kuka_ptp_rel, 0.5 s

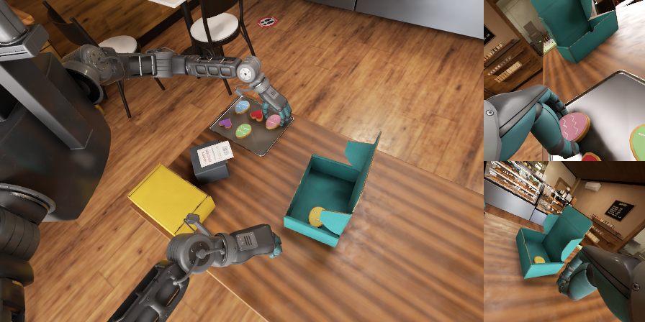R joints 92 68 -105 127 40 -46 63, 520 -191 161, 20 9 -98, 93 30 22, 0, tips 14 42 123, 22 51 125, 4 50 125, -12 51 122. L joints 19 52 -23 95 66 -56 -19, 563 342 19, 2 -1 -100, -84 55 -3, 50, tips 16 -6 124, 21 -72 126, 4 -71 126, -12 -69 122. Torso joints 324. Base. Camera 562 -403 839, -13 56 -82, 99 2 -14

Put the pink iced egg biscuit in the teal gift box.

R: PTP_REL {A1 0.00, A2 -0.12, A3 0.03, A4 -0.12, A5 0.00, A6 0.02, A7 0.03}
L: PTP_REL {A1 0.65, A2 0.71, A3 0.43, A4 1.20, A5 0.33, A6 -1.29, A7 0.98}
L: GRIP(34.1)
L: SET_thumb({thumb_x -0.3, thumb_y -9.5, thumb_z -0.1})
L: SET_index({index_x 0.1, index_y 0.6, index_z -1.2})
L: SET_middle({middle_x -0.1, middle_y -0.7, middle_z -1.0})
L: SET_ring({ring_x 0.0, ring_y 1.2, ring_z 0.0})
